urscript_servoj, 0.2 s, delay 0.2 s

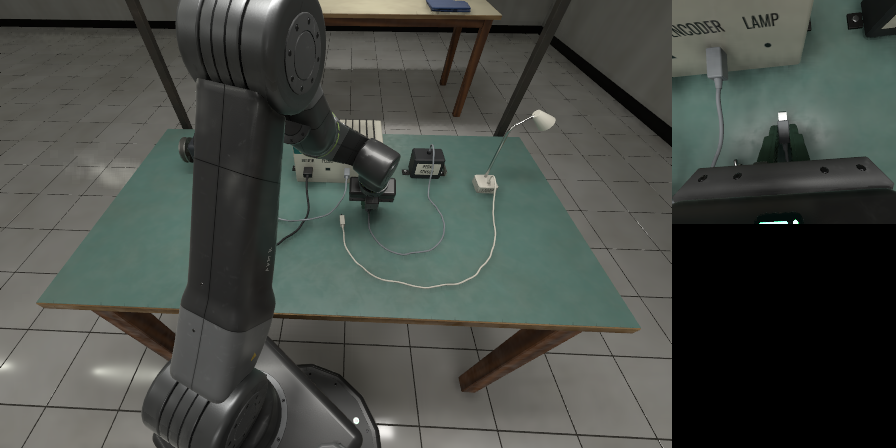R joints 73 40 88 16 31 -34, 190 -544 837, 24 -29 -93, -78 -62 0, 15. Torso joints 383. Camera -119 -60 1421, 43 -48 -76, -75 -66 0
servoj([1.2804, 0.7050, 1.5422, 0.2768, 0.5485, -0.5949])
rq_move(221)
set_torso([0.383])

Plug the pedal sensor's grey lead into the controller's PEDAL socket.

servoj([1.2626, 0.6571, 1.5350, 0.2444, 0.5979, -0.5437])
rq_move(255)
